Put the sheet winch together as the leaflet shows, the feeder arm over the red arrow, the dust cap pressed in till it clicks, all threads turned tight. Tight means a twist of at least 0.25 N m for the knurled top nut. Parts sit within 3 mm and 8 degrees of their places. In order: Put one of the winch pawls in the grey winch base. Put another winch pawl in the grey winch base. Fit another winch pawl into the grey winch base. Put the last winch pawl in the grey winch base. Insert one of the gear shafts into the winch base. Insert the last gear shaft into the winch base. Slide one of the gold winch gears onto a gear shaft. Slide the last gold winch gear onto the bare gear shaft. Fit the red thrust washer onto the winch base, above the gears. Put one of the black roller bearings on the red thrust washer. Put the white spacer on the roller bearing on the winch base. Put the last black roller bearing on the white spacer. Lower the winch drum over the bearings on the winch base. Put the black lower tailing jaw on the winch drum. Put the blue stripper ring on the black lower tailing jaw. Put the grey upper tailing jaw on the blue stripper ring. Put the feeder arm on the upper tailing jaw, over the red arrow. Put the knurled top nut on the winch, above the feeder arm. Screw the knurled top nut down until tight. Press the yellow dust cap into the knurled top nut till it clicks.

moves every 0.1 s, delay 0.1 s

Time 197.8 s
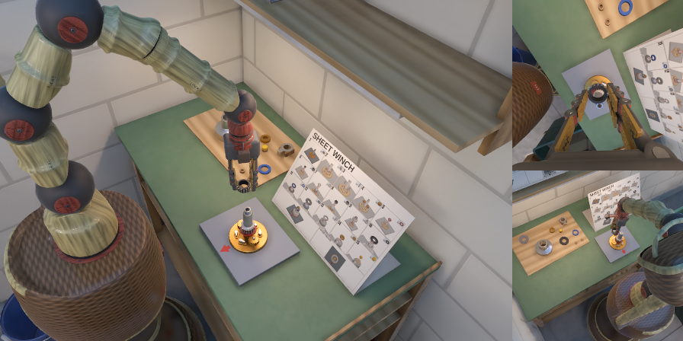C546 R494719446501600501599499516039e421579421

R506512468
R502518486
R500513497
R500504500
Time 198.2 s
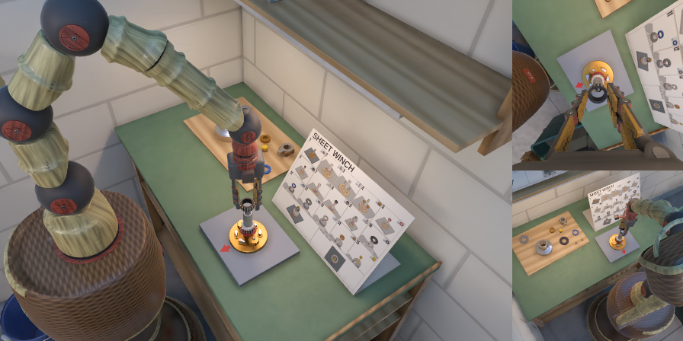C546 R496725437500600499599500516039e425581420

hold
hold
hold
hold
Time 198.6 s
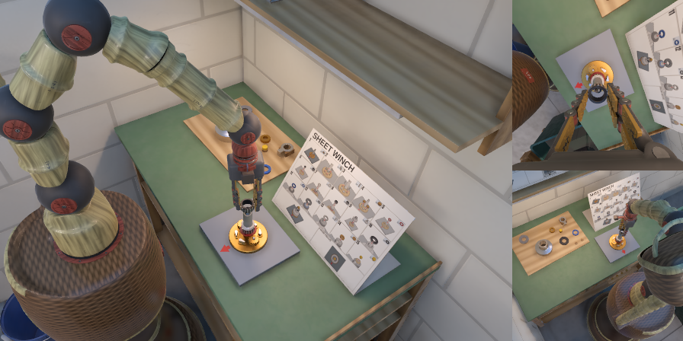C546 R496725437501600499599500516039e425581419

R500499500
hold
R499499500
R499499500
hold
